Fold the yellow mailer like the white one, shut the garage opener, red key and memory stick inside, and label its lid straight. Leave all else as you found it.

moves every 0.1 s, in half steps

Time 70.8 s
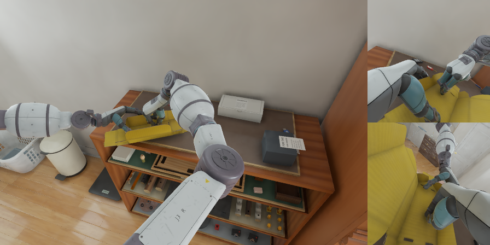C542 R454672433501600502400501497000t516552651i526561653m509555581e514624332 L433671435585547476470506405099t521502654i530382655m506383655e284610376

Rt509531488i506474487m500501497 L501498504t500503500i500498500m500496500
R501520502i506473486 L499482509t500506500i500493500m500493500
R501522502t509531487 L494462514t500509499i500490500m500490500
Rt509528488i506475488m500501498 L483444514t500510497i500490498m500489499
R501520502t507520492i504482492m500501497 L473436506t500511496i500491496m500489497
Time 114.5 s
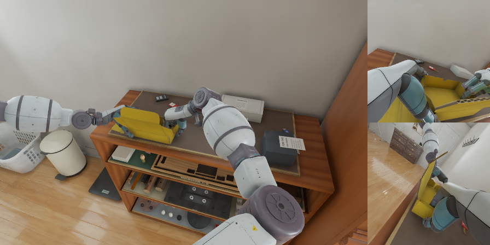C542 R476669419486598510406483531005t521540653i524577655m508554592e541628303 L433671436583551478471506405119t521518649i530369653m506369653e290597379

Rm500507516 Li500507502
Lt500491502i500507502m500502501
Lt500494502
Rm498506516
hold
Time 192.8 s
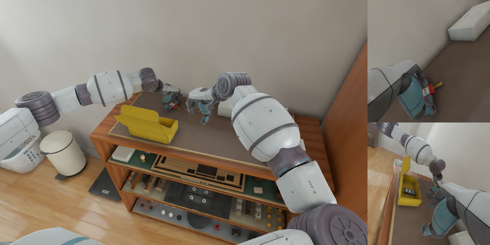C542 R504642414491599511435486575030t521523653i521593655m509554593e562617286 L473679477501600501437501422013t524466633i526419635m508446589e354620404

Lm500500496
Lm500500496
Lm500500496
hold
Lm500499497
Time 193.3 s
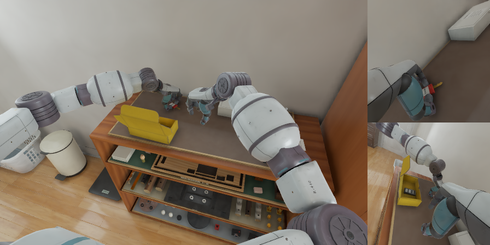C542 R503642414491599511435486575030t521523653i521593655m509554593e562617286 L473679477501600501437501422012t524465633i526419635m508446583e354620404

L500498500
L500492500
L500478500
L500464500
L500466500
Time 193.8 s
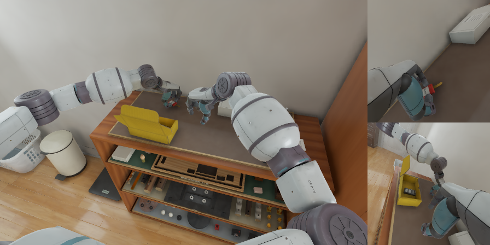C542 R503643414491599510435486575030t521523653i521593655m509554593e562617286 L473675477501600501437501422013t524465633i526419635m508445581e353618404

L500482500
hold
hold
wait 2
Rt500498500i500502500
Rt500491502i500511501
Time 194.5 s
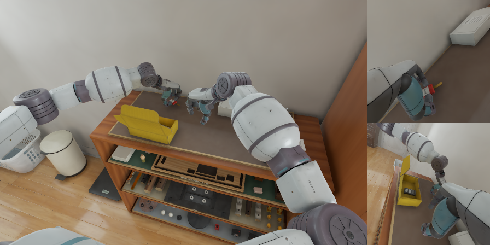C542 R503642414491599510435486575030t521523653i521593655m509554593e562617286 L473673477501600501437501422013t524465633i526419635m508445581e353617405

Rt500478502i500524501
Rt500473500i500527499
Rt500474498i500524497
Rt500482497i500514497
hold
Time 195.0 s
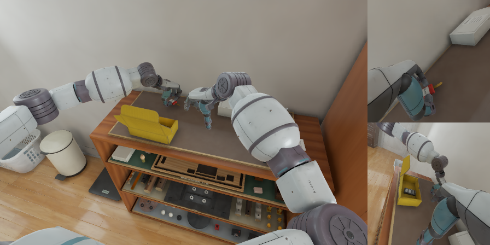C542 R503642414491599510435486575081t521489653i521628653m509554593e562617286 L473673477501600501437501422013t524465633i526419635m508445581e353617405

hold
hold
R525504500500514500500t500504501i500497501 L499476496500502500500
R549510501498528501500t500507501i500494501 L497452490500506500500
R563512499498536501500t500510501i500491501e511486463 L491436480500516500500e477468505
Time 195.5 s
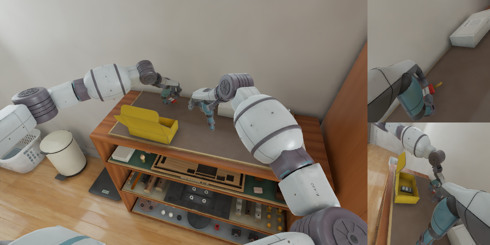C542 R507643415492599511440487579082t521488652i521626654m509554593e563616283 L472670477501600501436501423013t524465633i526419635m508445581e352615405

R565510499498538501500t500510500i500490500 L489438464498530501500e468470504
R567508500498538501500t500511500i500494499 L482442455498536501500
R565510500498538501500t500511500i500496498 L480450450500536500500
R565508500497538499500t500511500i500496499 L482468455500536500500
R563506501497538499500t500510499i500493500 L485480461498538501500
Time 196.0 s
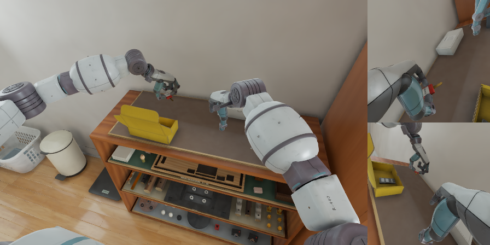C542 R526646414494599511474488596056t521507653i521611655m509554593e565614275 L468654466501600502416502445013t524465633i526419635m508445581e342610405

R561504502497538499500t501510493i500491496 L487492464496538501500
R561504502497538499500t502511484i501489490 L487494464498538501500
R563500501497538499500t502510482i502490485 L485498461498538501500e482508497
R563498501498538501500t502506487i503491485 L485498459498538501500e482506497
R563500501498538501500t501506494i502491490 L484500457498538501500e487508498
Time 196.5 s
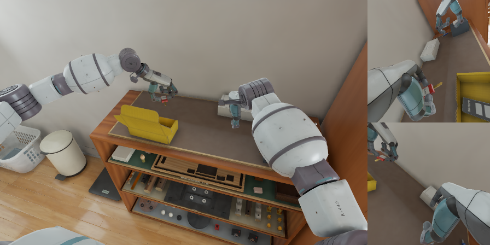C542 R542646415497599510508491599031t524523635i524594640m509554593e566613272 L465652456501600501403501477013t524465633i526419635m508445581e337612405

R565502500496538499500t500506498i501491495 L484502457498538501500
R566500502496536499500t500504500i501497499 L485504459498538501500
R564500503497536499500t500501500i501497500e500490506 L485506461498538501500
R563500501497538499500i500498500 L486506462498538501500
R563498501497538499500t500502500 L486506462498538501500
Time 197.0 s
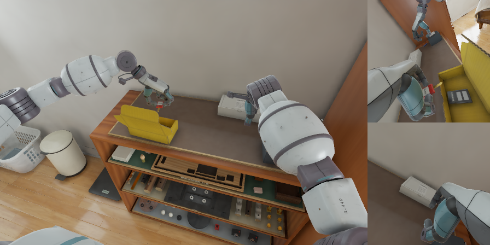C542 R558647415498600507537494593022t524528633i526587635m509554593e566611273 L461653446501600501400501507013t524465633i526419635m508445581e335616404

R563500501497538499500t500501500 L484510457499538503500
R563500501497538499500t500503499i500497499m500500498 L483516451499538503500
R563502501497538499500t500502500i500499500m499500500 L483526451498538501500e497514499
R561504502496538499500t500501500i500499500 L484534457498536501500
R559510502496538499500t500501500i500501500m500500501e494496527 L487546466499528503500
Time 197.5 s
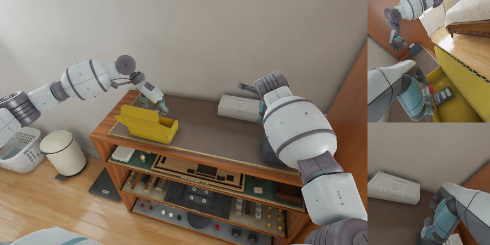C542 R575647414500600506567496574018t524531633i526584635m508554592e565612278 L457656434501600501408501540013t524465633i526419635m508445581e333620403

R560516504497536499500t500501500i500501500 L492558473499520503500
R564526503497536497500 L495564485498512501500
R567536500495538497500 L498566494
R566542502496538499500 L500552500498500501500
R564548503497536499500 L500538500
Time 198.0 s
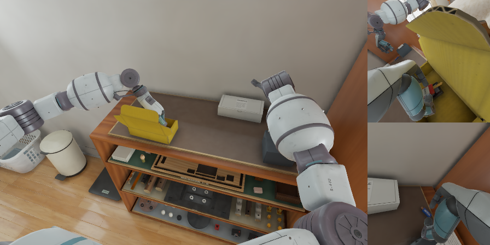C542 R593654415500600502590499545017t524532633i526584635m509554593e563613286 L455673430501600500414501552013t524465633i526419635m508445581e334628402

R559546500497534499500 L500518500
R550540499497530499500e488506535
R528524502497518499500
R509510501
hold
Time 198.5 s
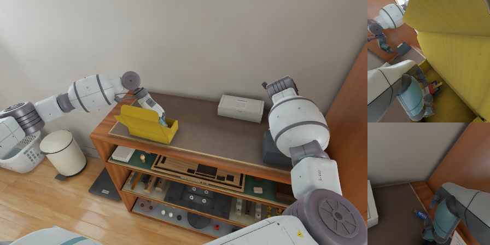C542 R604662415501600500597499525017t524532633i526584635m509554593e560615292 L455675430501600500414501551013t524465633i526419634m508445581e334629401

hold
R514524504500502500500 Lt500499500
R526548509500504500500 L500498500i500501500
R526564509 L501472502t500501500i500499500e500478506
R516562505 L499442503
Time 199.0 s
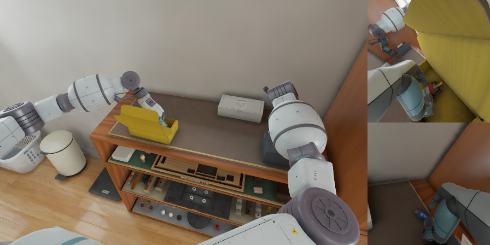C542 R607670416501600500597500524017t524532633i526584635m509554593e559618295 L455673430500600499414501551013t524466633i526419635m508445581e334628402

R506548500 L483418507501494497500t500501500
R501530497 L466418513499488498500t500501500i500499500
R499514498 L437436526499478496500t500504500i500497500e433472494
L413458536498470494500t500505500i499495500m500500501e407482483
L400472542498466492500m500501506e393492473
